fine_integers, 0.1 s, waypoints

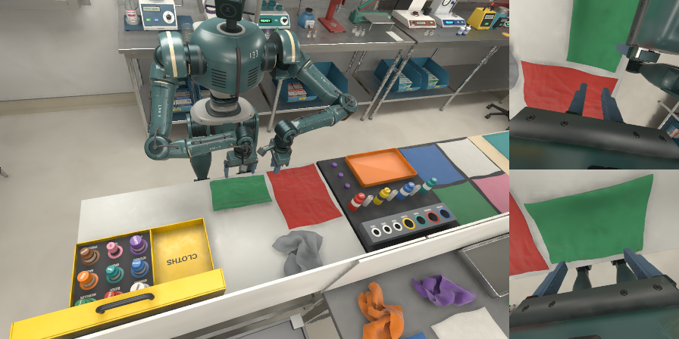R 328 -14 91, 0 0 -100, -1 -100 0, 104. L 369 119 139, -1 1 -100, -100 5 1, 28. Base. Camera 961 -267 961, -57 28 -77, 30 94 13
32804,-1431,9112,-31408,79,-27,10382,36908,11923,13921,21618,-22792,-187,2760,0,0,0

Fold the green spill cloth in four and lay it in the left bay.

32722,-1408,8656,-31408,78,-194,6838,38049,11162,13388,20117,-24003,-98,4438,1,68,0
